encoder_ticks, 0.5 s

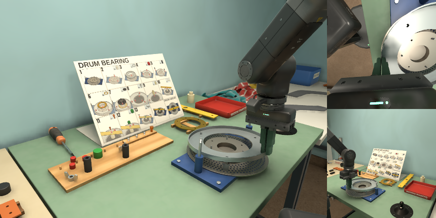R joints 50 23 119 -3 43 72, 190 -268 924, -8 5 -100, 86 -50 -9, 3. Torso joints 464. Base. Camera 320 348 1239, 24 -91 -34, -96 -27 2
2618,2312,3401,2019,2535,2867,3,464,0,0,2048

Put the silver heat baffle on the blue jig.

2626,2320,3424,2028,2476,2854,0,464,0,0,2048
